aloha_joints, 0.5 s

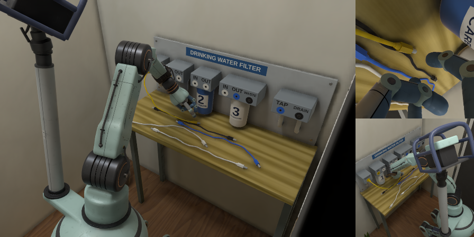R joints -19 24 95 -49 57 115, 537 36 60, 24 -52 -82, 34 -74 58, 36, tips 0 28 102, 21 12 146, -22 13 147. Torso joints 114. Base. Camera -407 -548 821, 66 47 -58, 57 -82 -1
[-0.337, 0.416, 1.660, -0.855, 0.989, 2.001, 0.25, 0.000, 0.028, 0.102, 0.021, 0.012, 0.146, -0.022, 0.013, 0.147, 0.114, 0.000, 0.000, 0.000]

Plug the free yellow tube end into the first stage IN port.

[-0.335, 0.435, 1.650, -0.853, 0.994, 2.023, 0.25, 0.000, 0.028, 0.102, 0.021, 0.012, 0.146, -0.021, 0.012, 0.147, 0.114, 0.000, 0.000, 0.000]
